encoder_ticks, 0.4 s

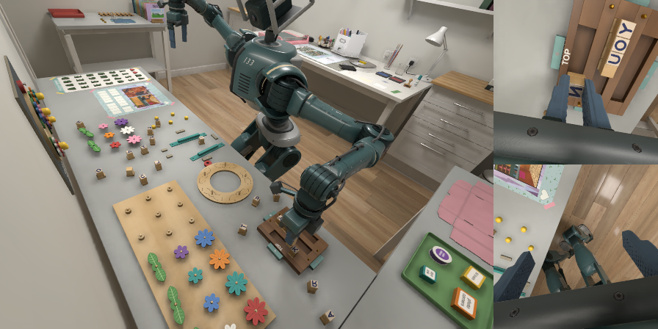R joints 134 72 -99 115 -63 114 -102, 330 -332 282, 0 -1 -100, -51 -86 1, 110. L joints 98 129 -93 107 86 -94 -89, 145 616 74, 1 1 -100, -92 -40 -1, 17. Torso joints 310. Base. Camera 423 861 598, -31 -68 -66, -94 30 13
3573,2867,920,3353,1333,3343,887,110,3157,3510,991,3260,3026,982,1039,17,310,0,0,2048

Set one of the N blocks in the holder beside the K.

3573,2867,920,3353,1333,3343,886,110,3156,3512,950,3260,3021,1017,1026,10,310,0,0,2048
